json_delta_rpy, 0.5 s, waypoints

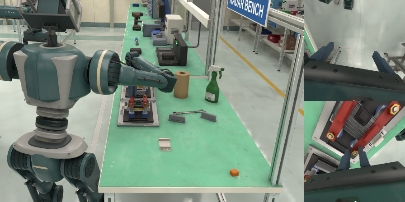R 478 -202 944, 0 -1 -100, -91 41 -1, 23. L 328 256 1162, 0 0 -100, 0 100 0, 110. Base. Camera -1142 -662 1619, 90 19 -39, 22 -97 3

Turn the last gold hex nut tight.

{"right": {"position": {"x": 0.5, "y": -0.1, "z": 2.1}, "rotation": {"roll": -0.1, "pitch": -0.1, "yaw": 36.7}}, "left": {"position": {"x": -0.3, "y": 0.1, "z": 0.2}}, "base": {"forward": 0.0, "left": 0.1, "turn_left": 0.0}}
